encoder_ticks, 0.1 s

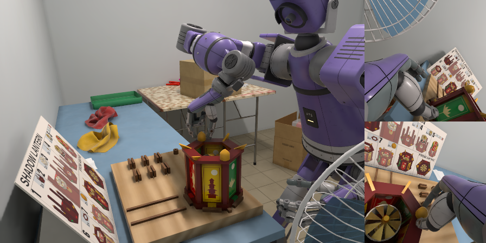R joints 135 18 -103 120 -106 100 -48, 442 -21 194, 0 0 -100, 85 -53 1, 16, tips 15 25 125, 17 68 125, 7 45 70, -10 42 61. L joints -22 13 26 134 100 -28 18, 340 229 113, 56 -82 -7, -81 -57 11, 70, tips 15 -4 124, 21 -89 126, 4 -89 125, -12 -90 122. Torso joints 422. Base. Camera 751 644 486, -33 -89 -32, -93 37 -5
3589,2248,874,3413,844,3186,1498,16,15,25,125,17,68,125,7,45,70,-10,42,61,1802,2199,2338,3577,3185,1734,2257,70,15,-4,124,21,-89,126,4,-89,125,-12,-90,122,422,0,0,2048

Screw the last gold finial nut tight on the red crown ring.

3589,2249,874,3413,844,3187,1498,9,0,31,125,31,62,125,7,45,69,-10,42,62,1802,2198,2338,3577,3185,1734,2257,70,15,-5,124,21,-89,126,4,-89,125,-12,-90,122,422,0,0,2048
